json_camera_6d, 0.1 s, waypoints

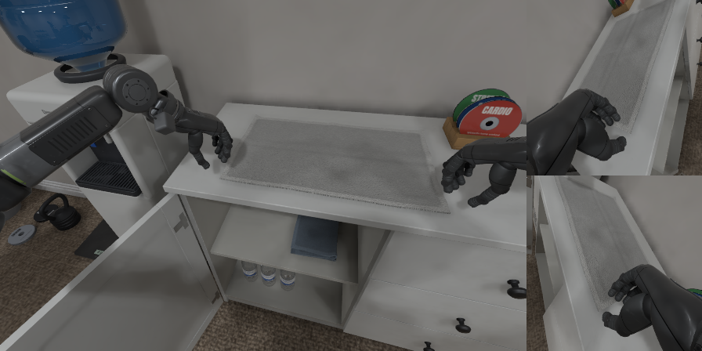R 366 32 461, 6 73 68, -45 -59 67, 26, tips 15 26 124, 21 67 125, 4 67 125, -13 68 122, -27 70 109. L -112 -36 576, 6 73 68, -84 41 -36, 26, tips 15 -26 124, 21 -67 125, 4 -68 125, -13 -67 121, -28 -70 109. Camera 790, -6 -73 -68
{"right": {"position": [0.366, 0.032, 0.461], "rotation": [-0.889, 0.349, -0.298, -0.455, -0.587, 0.670], "gripper": 0.026, "thumb": [0.015, 0.026, 0.124], "index": [0.021, 0.067, 0.125], "middle": [0.004, 0.067, 0.125], "ring": [-0.013, 0.068, 0.122], "little": [-0.027, 0.070, 0.109]}, "left": {"position": [-0.112, -0.036, 0.576], "rotation": [0.542, 0.547, -0.638, -0.838, 0.407, -0.364], "gripper": 0.026, "thumb": [0.015, -0.026, 0.124], "index": [0.021, -0.067, 0.125], "middle": [0.004, -0.068, 0.125], "ring": [-0.013, -0.067, 0.121], "little": [-0.028, -0.070, 0.109]}}

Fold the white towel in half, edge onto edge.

{"right": {"position": [0.365, 0.035, 0.471], "rotation": [-0.891, 0.347, -0.294, -0.451, -0.590, 0.670], "gripper": 0.040, "thumb": [0.015, 0.020, 0.124], "index": [0.021, 0.074, 0.125], "middle": [0.004, 0.074, 0.125], "ring": [-0.013, 0.074, 0.122], "little": [-0.027, 0.076, 0.109]}, "left": {"position": [-0.107, -0.032, 0.585], "rotation": [0.542, 0.547, -0.637, -0.838, 0.407, -0.364], "gripper": 0.040, "thumb": [0.015, -0.019, 0.124], "index": [0.021, -0.074, 0.125], "middle": [0.004, -0.074, 0.125], "ring": [-0.013, -0.074, 0.121], "little": [-0.028, -0.076, 0.109]}}
